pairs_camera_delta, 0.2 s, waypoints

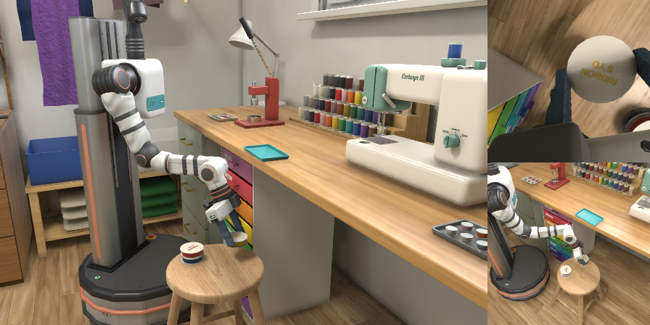R -12 216 1269, 42 90 9, -37 26 -89, 71. Camera 1097, -1 -96 -28

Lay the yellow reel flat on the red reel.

position x=-42 y=-5 z=-4 rotation rx=+0.1 ry=+5.3 rz=+1.6 grip=-4
